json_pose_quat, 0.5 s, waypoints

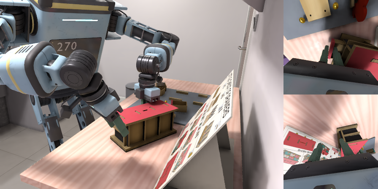R 600 -175 126, 7 49 -87, -99 14 0, 57. L 472 86 45, 0 0 -100, 99 -15 0, 16. Base. Camera 1037 -539 426, -65 68 -33, 72 70 3
{"right": {"position": [0.600, -0.175, 0.126], "rotation": [0.194, -0.633, 0.731, 0.169], "gripper": 0.057}, "left": {"position": [0.472, 0.086, 0.045], "rotation": [0.002, 0.758, 0.652, 0.001], "gripper": 0.016}, "base": [0.000, 0.000, 0.000]}

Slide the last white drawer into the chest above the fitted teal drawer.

{"left": {"position": [0.445, 0.090, 0.057], "rotation": [0.068, 0.755, 0.649, 0.063]}}
